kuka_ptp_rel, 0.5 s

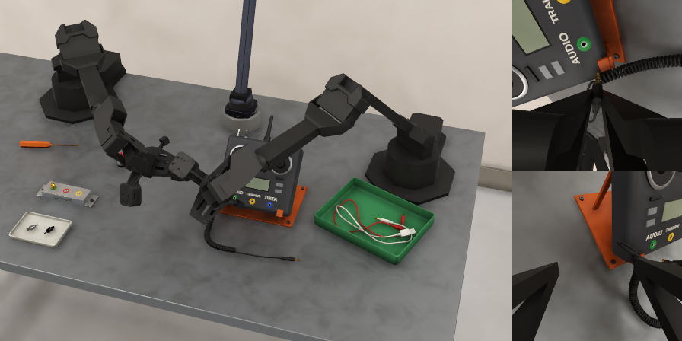R joints 43 45 55 45 85 49, 357 5 99, -51 48 -71, 32 87 36, 60. L joints 34 44 59 41 101 -69, 381 100 96, -65 -34 -68, 76 -33 -56, 7. Camera 1545 668 1233, -71 -29 -64, -36 93 -2

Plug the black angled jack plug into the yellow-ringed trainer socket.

L: PTP_REL {A1 1.12, A2 -1.98, A3 1.48, A4 -5.73, A5 -0.84, A6 18.87}
L: GRIP(2.1)
